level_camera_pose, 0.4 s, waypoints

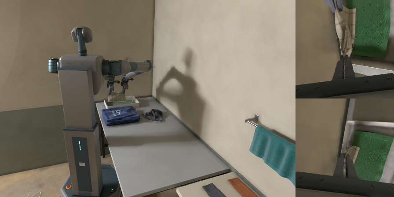R -273 756 2169, -19 86 47, 32 51 -80, 7. L -424 757 2109, -19 86 47, 32 51 -80, 4. Base. Camera 900, 1 36 93, 100 -2 0
R432689792481586547532551420007 L394689777481586547532551420004 B500500500

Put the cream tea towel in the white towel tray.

R437701779479583552531556423004 L399701764479583552531556423000
